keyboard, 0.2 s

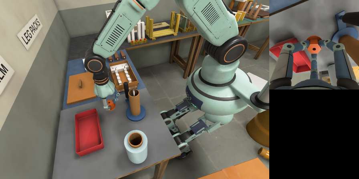R -160 498 407, 0 100 0, 87 0 -49, 28, tips 0 -22 146, 19 11 146, -20 11 146. Base. Camera 578, -5 71 71, 100 7 0

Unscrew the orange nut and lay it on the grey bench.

> f26 x15
